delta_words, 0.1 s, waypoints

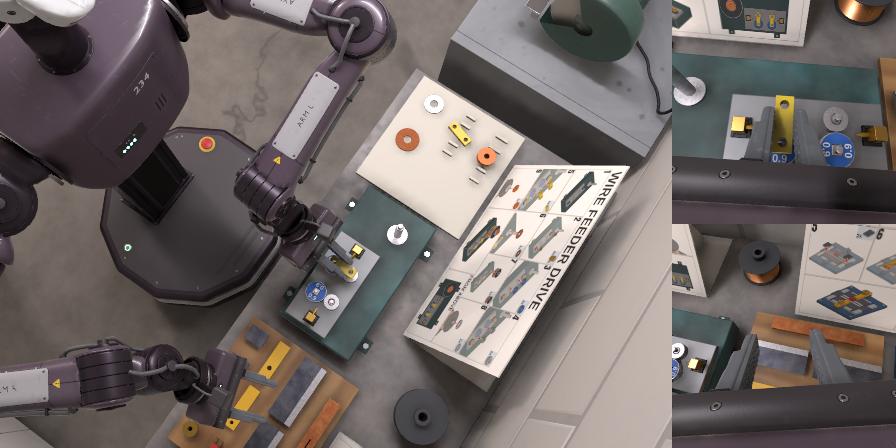R -123 1184 -20, 68 70 -22, -30 0 -95, 47. L 5 1288 220, 57 73 -39, -57 0 -82, 17. Base. Camera 1401, 0 97 23, 100 0 0

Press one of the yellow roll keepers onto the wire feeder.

R right 1 away 1 tipaway 0 L left 1 down 10 away 1 tipaway 0 close 9 B500500500
